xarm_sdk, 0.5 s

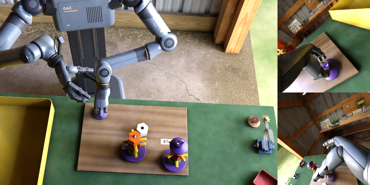R 551 -18 493, 20 87 -45, 96 -26 -7, 96, tips 17 -13 122, 29 106 123, 6 107 125, -18 107 121. L 435 15 54, 1 -2 -100, -98 20 -1, 41, tips 17 -19 123, 26 -77 125, 6 -77 124, -13 -41 65. Camera 1337 1 1750, -49 11 -86, 17 99 3
right.set_servo_cartesian([550.9, -18.4, 492.8, -170.7, -63.0, 66.8])
right.set_gripper_position(850)
right.move_thumb(16.8, -12.7, 121.9)
right.move_index(29.1, 106.0, 123.5)
right.move_middle(5.6, 107.0, 124.6)
right.move_ring(-18.0, 106.8, 121.1)
left.set_servo_cartesian([435.0, 14.7, 54.1, -179.5, -1.0, -101.8])
left.set_gripper_position(363)
left.move_thumb(16.9, -19.2, 123.2)
left.move_index(26.2, -76.5, 124.6)
left.move_middle(5.6, -76.9, 124.1)
left.move_ring(-13.2, -40.6, 65.3)

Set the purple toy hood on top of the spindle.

right.set_servo_cartesian([550.9, -18.4, 492.7, -170.7, -63.0, 66.9])
left.set_servo_cartesian([435.1, 14.3, 44.5, -179.4, -1.0, -101.8])
left.set_gripper_position(230)
left.move_thumb(17.5, -30.9, 121.8)
left.move_index(26.0, -68.6, 123.7)
left.move_middle(5.6, -70.1, 123.2)
left.move_ring(-13.2, -40.6, 63.8)
